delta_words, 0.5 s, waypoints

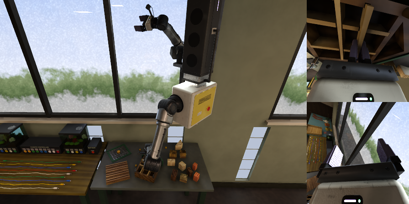R -101 -22 1198, -92 1 38, 30 -59 75, 94. L -37 1113 1002, 0 100 0, 35 0 94, 7. Base. Camera 1189, 0 44 90, 100 0 0

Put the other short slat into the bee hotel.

L down 7 tipaway 0 close 7 B500500500
